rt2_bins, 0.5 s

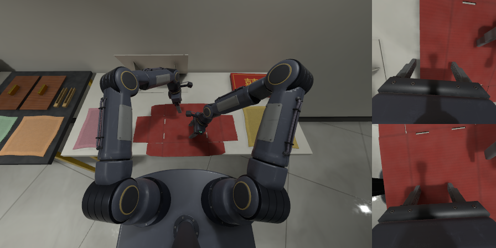R 427 -29 26, 0 42 -91, 100 0 0, 70. L 595 38 51, -7 -17 -98, -100 1 7, 90. Base. Head 0 60. Camera 41 0 774, 50 0 -87, 0 -100 0

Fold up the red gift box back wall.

0 121 128 120 128 128 128 94 130 128 109 128 128 128 46 128 128 128 128 128
